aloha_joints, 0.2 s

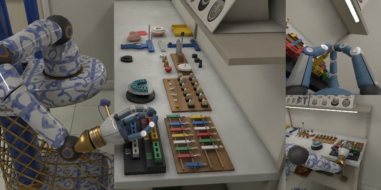R joints 116 82 47 96 67 70 -93, 371 -431 110, 93 7 37, -9 -92 39, 7, tips 0 -13 146, 9 5 145, -10 6 146. Torso joints 454. Base. Camera 285 -1126 596, 8 85 -52, 100 -8 0
[2.021, 1.435, 0.824, 1.675, 1.161, 1.227, -1.622, 0.05, 0.000, -0.013, 0.146, 0.009, 0.005, 0.145, -0.010, 0.006, 0.146, 0.454, 0.000, 0.000, 0.000]

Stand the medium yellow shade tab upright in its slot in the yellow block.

[2.016, 1.450, 0.816, 1.662, 1.154, 1.232, -1.625, 0.05, 0.000, -0.014, 0.146, 0.009, 0.005, 0.145, -0.009, 0.006, 0.146, 0.454, 0.000, 0.000, 0.000]
